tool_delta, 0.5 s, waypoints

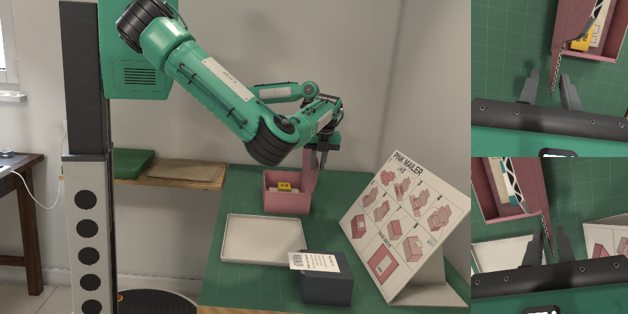R 286 388 1239, 1 97 24, 100 0 -5, 20. L 301 391 1538, -2 97 -25, -100 -1 5, 30. Base. Camera 577, 1 29 96, 100 -5 0

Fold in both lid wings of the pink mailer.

R500500505499500503480 L500501505501500497470 B500500500
